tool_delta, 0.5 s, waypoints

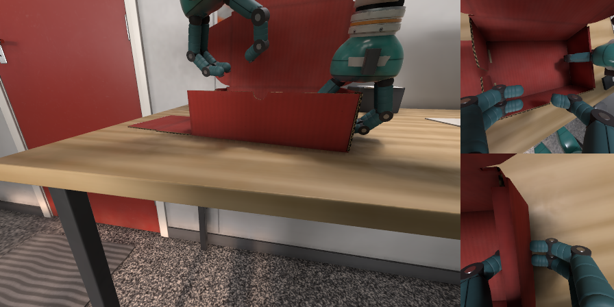R 206 87 338, 6 99 15, 92 0 -38, 5, tips 0 -24 130, 12 -3 128, -12 -2 129. L 13 -18 345, 41 91 8, 79 -31 -53, 38, tips 0 28 129, 12 -27 131, -12 -28 131. Base. Camera 94, 0 35 94, 100 0 0

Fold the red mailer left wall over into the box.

R500500500500500500496t500507497i500494496m500494495 L508363468518492508499t500500500i500500500m500500500 B500500500
